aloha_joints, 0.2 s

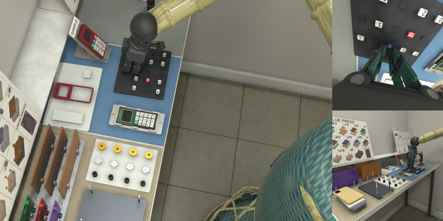R joints 99 27 68 100 89 63 -144, 762 13 840, 13 11 -99, -60 80 1, 20. Torso joints 610. Base. Camera 158 548 2245, 26 -32 -91, -70 -71 5
[1.728, 0.475, 1.189, 1.746, 1.559, 1.099, -2.511, 0.18, 0.610, 0.000, 0.000, 0.000]

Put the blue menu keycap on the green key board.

[1.724, 0.471, 1.182, 1.743, 1.548, 1.094, -2.507, 0.18, 0.610, 0.000, 0.000, 0.000]
